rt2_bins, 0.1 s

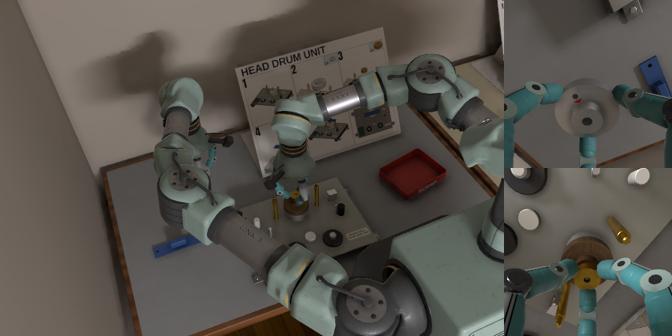R 485 128 97, 0 0 -100, 100 0 0, 23, tips 0 -20 147, 16 10 146, -17 10 147. L 633 321 121, 0 0 -100, -100 5 0, 56, tips 0 35 146, 31 -17 146, -33 -19 146. Base. Camera -284 462 1066, 66 -20 -72, -38 -92 -9

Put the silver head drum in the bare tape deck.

0 128 128 129 128 128 85 205 128 127 128 129 128 128 128 128 128 128 128 128 128 128 128 180 128 128 128 128 128 128 128 128 128 128 128 128
